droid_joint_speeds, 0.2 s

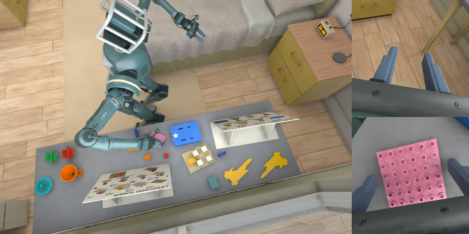R joints 52 116 -91 127 -70 43 -77, 217 -397 24, 13 38 -91, 94 -33 0, 110. L joints 71 92 -78 133 -134 40 51, 462 319 178, 80 -17 -57, -20 -98 1, 39. Torso joints 294. Base. Camera 403 -700 1256, -6 36 -93, 99 11 -2

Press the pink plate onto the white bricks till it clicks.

[-0.04, -0.06, -0.07, -0.04, -0.04, -0.10, -0.02, 0.00, 0.00, 0.00, 0.00, 0.00, 0.00, 0.00, 0.00, 0.64, 0.000, 0.000, 0.000, 0.00]
